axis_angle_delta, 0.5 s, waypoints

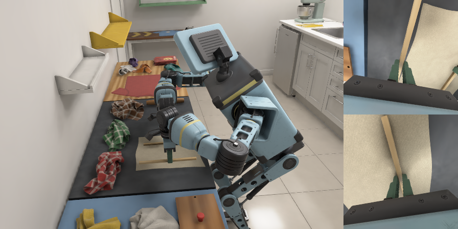R 446 89 815, 1 -2 -100, 0 -100 2, 11. L 450 314 870, 0 0 -100, 0 -100 0, 11. Base. Camera 478 1294 1600, -4 -88 -46, -100 7 -4

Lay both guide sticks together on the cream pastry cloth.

right position: 0.0 0.2 0.7; rotation: 0.14 0.05 -0.99 0.7; gripper: 0.8
left position: 0.0 0.0 0.0; gripper: 0.8
